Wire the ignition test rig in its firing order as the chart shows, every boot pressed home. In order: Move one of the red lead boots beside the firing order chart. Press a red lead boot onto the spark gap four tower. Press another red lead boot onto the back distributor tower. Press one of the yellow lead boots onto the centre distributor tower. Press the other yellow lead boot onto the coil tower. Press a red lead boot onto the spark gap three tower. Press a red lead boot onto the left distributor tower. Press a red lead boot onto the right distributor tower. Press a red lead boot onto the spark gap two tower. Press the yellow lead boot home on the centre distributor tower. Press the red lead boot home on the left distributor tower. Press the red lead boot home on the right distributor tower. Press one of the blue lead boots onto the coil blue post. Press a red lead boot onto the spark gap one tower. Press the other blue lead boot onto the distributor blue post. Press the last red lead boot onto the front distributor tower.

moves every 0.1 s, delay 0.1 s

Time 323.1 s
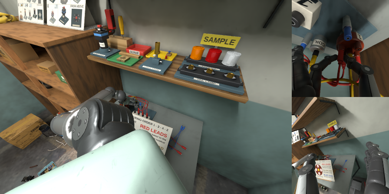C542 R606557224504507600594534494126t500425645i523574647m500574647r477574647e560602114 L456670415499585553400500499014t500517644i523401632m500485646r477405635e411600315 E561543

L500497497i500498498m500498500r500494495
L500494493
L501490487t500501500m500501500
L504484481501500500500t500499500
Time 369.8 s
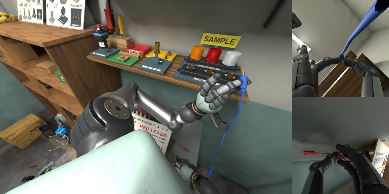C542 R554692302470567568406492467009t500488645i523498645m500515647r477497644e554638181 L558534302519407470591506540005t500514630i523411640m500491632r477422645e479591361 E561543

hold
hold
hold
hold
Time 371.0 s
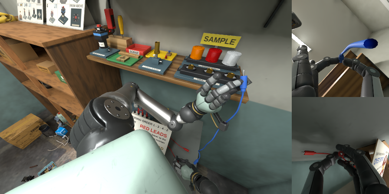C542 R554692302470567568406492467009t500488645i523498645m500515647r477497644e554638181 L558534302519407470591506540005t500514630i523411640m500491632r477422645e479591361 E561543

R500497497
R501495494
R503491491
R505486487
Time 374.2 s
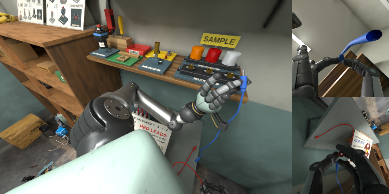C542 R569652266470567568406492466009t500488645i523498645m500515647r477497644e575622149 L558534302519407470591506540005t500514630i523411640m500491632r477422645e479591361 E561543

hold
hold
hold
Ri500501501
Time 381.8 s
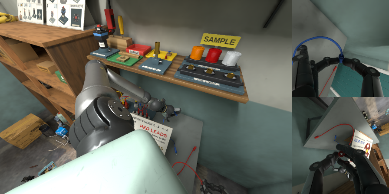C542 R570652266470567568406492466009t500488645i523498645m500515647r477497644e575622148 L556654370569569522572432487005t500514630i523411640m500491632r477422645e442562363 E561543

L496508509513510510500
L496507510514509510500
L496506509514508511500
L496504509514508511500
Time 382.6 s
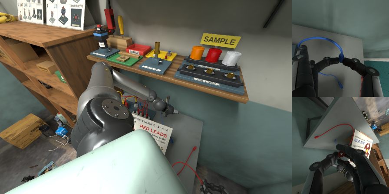C542 R570652266470567568406492466009t500488645i523498645m500515647r477497644e575622148 L552660380553576539580472447005t500514630i523412640m500491632r477422645e448565364 E561543

L495501508512503509500
L496500507510502507500
Ri500499499 L496499505507501505500
L497499502504500503500
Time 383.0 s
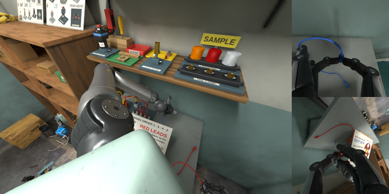C542 R570652266470567568406492466009t500488645i523499646m500515647r477497644e575622148 L550660384546575548580488441005t500514630i523412640m500491632r477422645e450566365 E561543

hold
hold
hold
L499502501504503501500
L498505503507505503500
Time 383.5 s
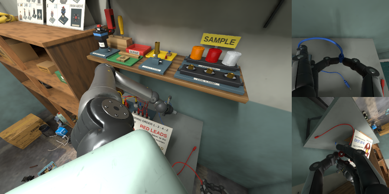C542 R570652266470567568406492466009t500488645i523498645m500515647r477497644e575622148 L550660385545574549580490441005t500514630i523412640m500491632r477422645e450567365 E561543

L496507504510504506500
L495507504512503509500
L494505505512502511500
L493502506512500512500
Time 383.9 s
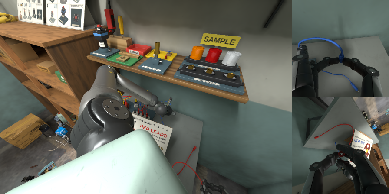C542 R570652266470567568406492466009t500488645i523498645m500515647r477497644e575622148 L548664387541571558576508436005t500514630i523412640m500491632r477422645e453570365 E561543

L492499508513498512500
L490497511513496511500
L487494515513494510500
L484491518512493509500
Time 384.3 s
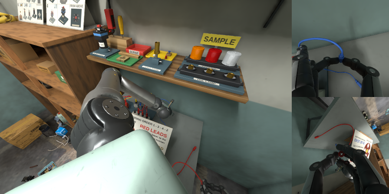C542 R570652266470567568406492466009t500488645i523498645m500515647r477497644e575622148 L544663392526565572575533443005t500514630i523412640m500491632r477422645e458574366 E561543

L482490519511493507500e509502501
L482489519509493505500
L485490516507493503500
L487494512504494502500
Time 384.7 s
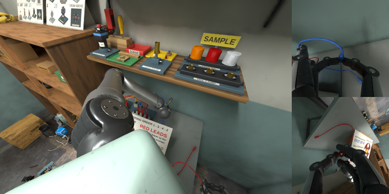C542 R570652266470567568406492466009t500488645i523498645m500515647r477497644e575622148 L537659401513555582577547456005t500514630i523412640m500491632r477422645e459574366 E561543

L492496506502497501500
L497498501
hold
hold
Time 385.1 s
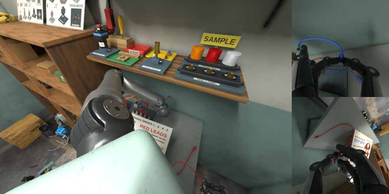C542 R570652266470567568406492466009t500488645i523498645m500515647r477497644e575622148 L534658404509553584578549461005t500514630i523412640m500491632r477422645e459575365 E561543

L507499494498500498500
L514500488495500496500
L520501482493500494500
L524501479491501493500
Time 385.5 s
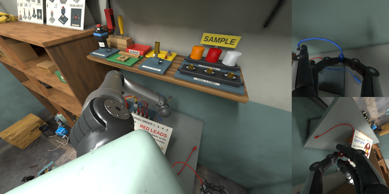C542 R570652266470567568406492466009t500488645i523498645m500515647r477497644e575622148 L538658400511557581579544458005t500514630i523412640m500491632r477422645e461579365 E561543

Ri500501501 L526501478490502492500
L526501478490502491500
L525502478490503491500
L525502478490504491500
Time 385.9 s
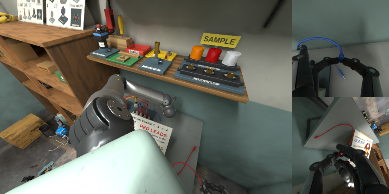C542 R570652266470567568406492466009t500488645i523499646m500515647r477497644e575622148 L550660391521566572583527451005t500514630i523412640m500491632r477422645e463582364 E561543

Ri500497498 L525502477489504491500
L524502477489504491500
L522501479490503492500
L519501481491503493500
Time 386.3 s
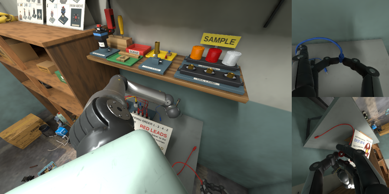C542 R569652266470567568406492466009t500488645i523498645m500515647r477497644e575622148 L560661382533573560582508444005t500514630i523412640m500491632r477422645e465582364 E561543

Ri500500501m500485494 L515501485493502494500
L511501488495502496500
L505500493497501498500
L501499497
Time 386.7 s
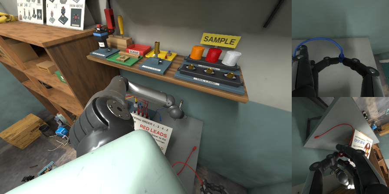C542 R569652266470567568406492466009t500488645i523498646m500515647r477497644e575622148 L567662376540576551581497441005t500514630i523412640m500491632r477422645e465583364 E561543

hold
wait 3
L499499500
hold
hold
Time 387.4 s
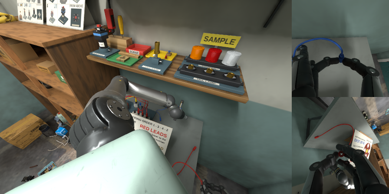C542 R569652266470567568406492466009t500488645i523498646m500515647r477497644e575622148 L567662376541576551581497441005t500514630i523412640m500491632r477422645e465583364 E561543

hold
L499498493500498498500
L499498486499496497500
L499497479499494497500
L497496476499493497500
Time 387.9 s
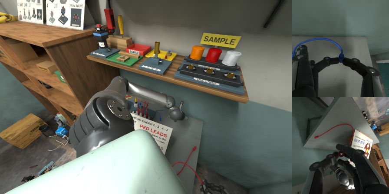C542 R570652266470567568406492466009t500488645i523498646m500515647r477497644e575622148 L567662372540575552584493446005t500514630i523412640m500491632r477422645e466585363 E561543

L492494477500496499500
L487493483501499503500
L486493492502501505500
L487495499503503506500
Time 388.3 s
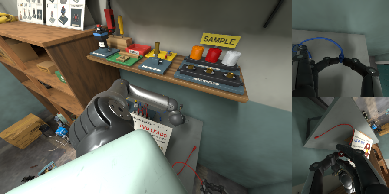C542 R569652266470567568406492466009t500488645i523498646m500515647r477497644e575622149 L562659365537575554585495448005t500514630i523412640m500491632r477422645e467587363 E561543

L491497502
L497498501501501502500
hold
hold
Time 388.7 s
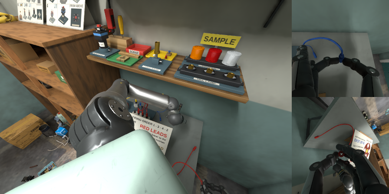C542 R570652266470567568406492466009t500488645i523498646m500515647r477497644e575622148 L560659365535576555584500446005t500514630i523412640m500491632r477422645e467587363 E561543

hold
L490497504502502503500
L481495511504504506500
L474494518507506509500
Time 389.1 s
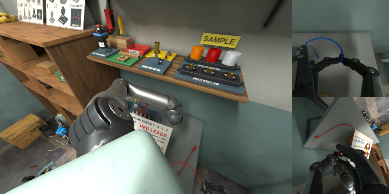C542 R569652266470567568406492466009t500488645i523498646m500515647r477497644e575622149 L556658368534576556582505444005t500514630i523412640m500491632r477422645e464585363 E561543

L472494523510507512500
L472496526511507513500
L474498527512506513500
L475500529513504513500
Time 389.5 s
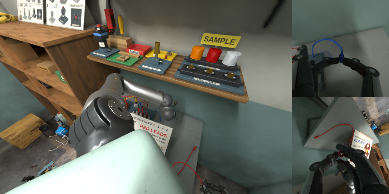C542 R570652266470567568406492466009t500488645i523498646m500515647r477497644e575622148 L545657379526572565573529438005t500514630i523412640m500491632r477422645e459578364 E561543

L476501532514502512500
L477502534513500511500
L478502535512497511500
L480503536511494510500
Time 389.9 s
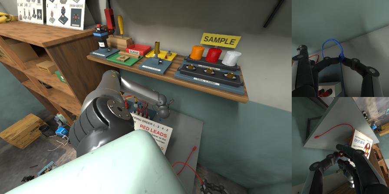C542 R570652266470567568406492466009t500488645i523498646m500515647r477497644e575622148 L535657395514562577566552446005t500514630i523412640m500491632r477422645e457576365 E561543

L481504536510492509500
L481504537508490507500
L482504537507487505500
Rt500509496i500501500 L482504538505484503500
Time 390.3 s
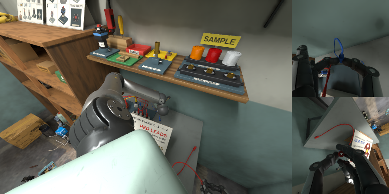C542 R570652266470567568406492466009t500488645i523498646m500515647r477497644e575622148 L526659411495552585566565464005t500514630i523412640m500491632r477422645e460580364 E561543

L483504536504483501500
L482503532503482499500
L482501528502482496500
L481499522501482494500e506515495
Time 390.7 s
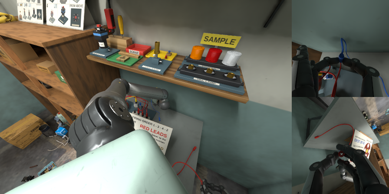C542 R569652266470567568406492466009t500488645i523499646m500515647r477497644e575622148 L518661426474550583574565484005t500514630i523412640m500491632r477422645e466588362 E561543

L481495517501483492500
L480493512502485490500
L481491508503486488500
L480492503503487487500
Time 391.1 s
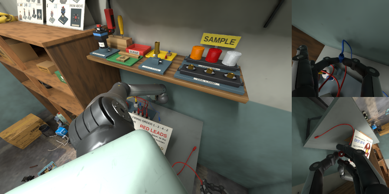C542 R569652266470567568406492466009t500488645i523499646m500515647r477497644e575622148 L510660432462553576584553505005t500514630i523412640m500491632r477422645e465591360 E561543

L479494498503488487500
L478498493504489486500
L478502489505490485500
L477506485505491485500
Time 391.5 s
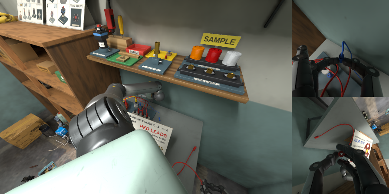C542 R570652266470567568406492466009t500488645i523499646m500515647r477497644e575622148 L500659431462557573592534522005t500514630i523412640m500491632r477422645e457591359 E561543

L476510482506491485500
L477511481506492486500
L479511480506493488500
L482509483505495492500
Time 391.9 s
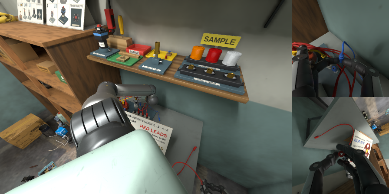C542 R570652266470567568406492466009t500488645i523499646m500515647r477497644e575622148 L491664423465558574593512535005t500514630i523412640m500491632r477422645e447587357 E561543

L486507486504496494500
L492503491
L497500496501499499500
hold
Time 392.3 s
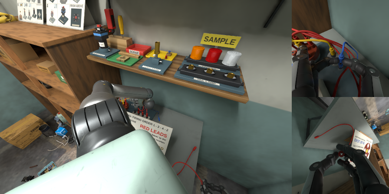C542 R570652266470567568406492466009t500488645i523499646m500515647r477497644e575622148 L487667420466557574592505538005t500514630i523412641m500491632r477422645e444586357 E561543

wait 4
L500498498
hold
hold
hold
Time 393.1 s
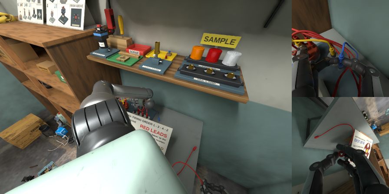C542 R570652266470567568406492466009t500488645i523499646m500515647r477497644e575622148 L488667420465557574592506539005t500514630i523412641m500491632r477422645e444586357 E561543

L499503496503500500500
L499507495505500500500
L499506496
L499503498
L499502499
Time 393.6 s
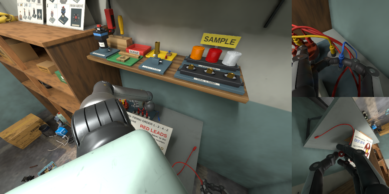C542 R570652266470567568406492466009t500488645i523499646m500515647r477497644e575622148 L487669419465554577592504539005t500514630i523412641m500491632r477422645e445586357 E561543

Ri500501501 L499501499
L499500499
L499501499
Ri500497498m500487495 L499503498
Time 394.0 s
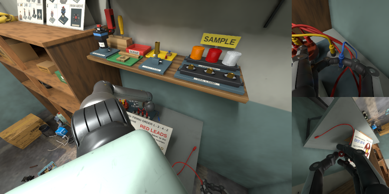C542 R570652266470567568406492466009t500488645i523500646m500515647r477497644e575622148 L487670420465554577592504539005t500514630i523412641m500491632r477422645e445586357 E561543

L499504498
L499505498
L498505499
Ri500499500m500486495 L498504498
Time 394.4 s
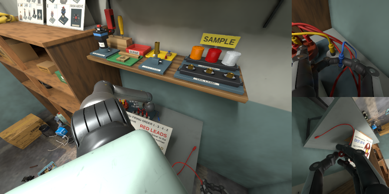C542 R570652266470567568406492466009t500488645i523498645m500515647r477497644e575622149 L487671420465554576592504539005t500514630i523412641m500491632r477422645e445586357 E561543

hold
hold
L498502499498501499500
L497504499496500498500
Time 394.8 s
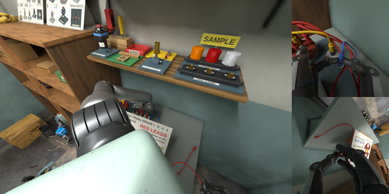C542 R570652266470567568406492466009t500488645i523498645m500515647r477497644e575622149 L487672420465555576592504539005t500514630i523412641m500491632r477422645e445586358 E561543

L497508499496500498500
L498513499497501499500
L498517498498501499500
L497518499
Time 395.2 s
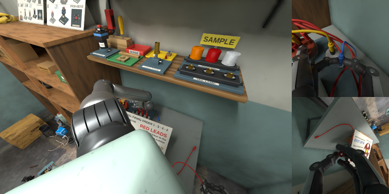C542 R570652267470567568406492466009t500488645i523498645m500515647r477497644e575623150 L487673421467559574592503539006t500514630i523412641m500490632r477422645e445585359 E561543

Ri500501500 L497517498
L497517498
hold
hold
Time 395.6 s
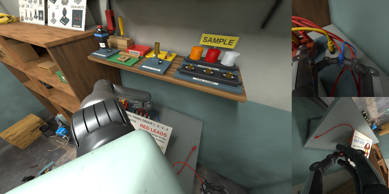C542 R570652267470567568406492466009t500488645i523499645m500515647r477497644e575623151 L488674422467559574592502539006t500513629i523412641m500490631r477422645e445585360 E561543

hold
L497509498500500501500
L498502497501500502500
L498500498
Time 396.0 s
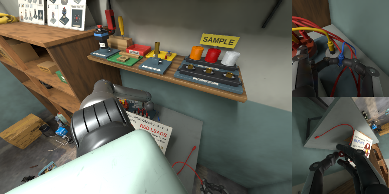C542 R570652267470567568406492466009t500488645i523499645m500515647r477497644e575623149 L487673421467558574592503539006t500514630i523412641m500490631r477422645e445586358 E561543

L498499498
hold
hold
L498499498
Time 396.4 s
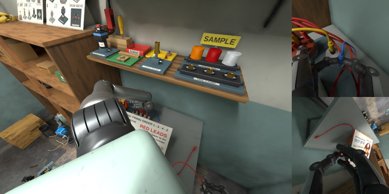C542 R570652266470567568406492466009t500488645i523499645m500515647r477497644e575622149 L487673420466558574592503539005t500514630i523412641m500491632r477422645e445586358 E561543

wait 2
L498498498
hold
L498497499
hold
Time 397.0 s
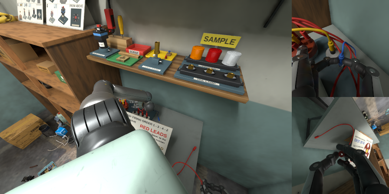C542 R570652266470567568406492466009t500488645i523499645m500515647r477497644e575622148 L487673419466558574592504539005t500514630i523412641m500491632r477422645e445586357 E561543

hold
L499498498500500500500
hold
hold
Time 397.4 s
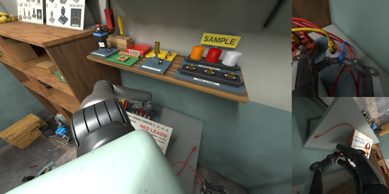C542 R570652266470567568406492466009t500488645i523499645m500515647r477497644e575622148 L487673419466559573592504539005t500514630i523412641m500491632r477422645e445586357 E561543

hold
R499501504 Lt500487492m500519487
R499503511500499500500 L498499499502501500500t500498499m500504498
R498506523500498500500 Lt500501500m500499500
R498509533500497500500 L498499499
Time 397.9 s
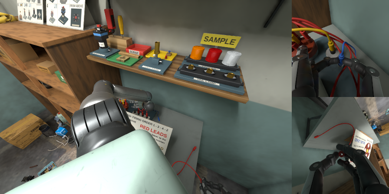C542 R570653270469567568407492465009t500488645i523499645m500515647r477497644e576624155 L487673420467558574592503539005t500514631i523412641m500491632r477422645e445585358 E561543

R498511541500496500500 L498499499t500501499m500498500
R498513544500496499500 L499497498t500501499m500498500
R497513545500496499500 L501492495t500504499m500495500
R498514543500496500500 L502485490502501500500t500507499i500494495m500492499r500489494
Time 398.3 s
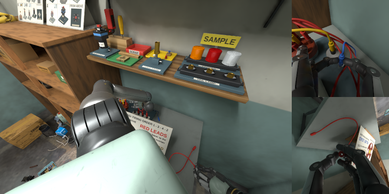C542 R569659288465567565409492460009t500488645i523499645m500515647r477497644e579627173 L487673419467558574592503539009t500516630i523412641m500489632r477422645e444585357 E561543

R499516540500496500500 L504478484502504499500i500493495r500486492
R501519536501496499500 L505474482502506497500t500503499i500492494m500495499r500483490
R502522533501496499500 L505471482503508494500t500499499i500490492r500487491
R502525531500496500500 L504470482503510491500r500490492
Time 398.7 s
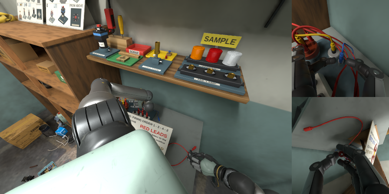C542 R569667306461567563412492454009t500488645i523499645m500515647r477497644e580625191 L489663413474558578595499532022t500522629i523405635m500482631r477407637e441577358 E561543

R503526531500497500500 L504469481501511489500i500494495r500492494
R503526531500497499500 L505467479498511486500
R503526528500497499500 L508468477495509485500
R504524524500498499500 L511471477493507484500
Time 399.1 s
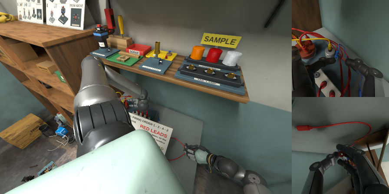C542 R570679320457567560415492448009t500488645i523499645m500515647r477497644e580620208 L492651405497560580597482517021t500520629i523397629m500481631r477398629e443542362 E561543

R503522518500498499500 L513475478492504484500
R502520512t500510496i500501501m500485494 L514476480491502484500
R501517504 L515481481489501484500
R500513500 L516483482489501484500
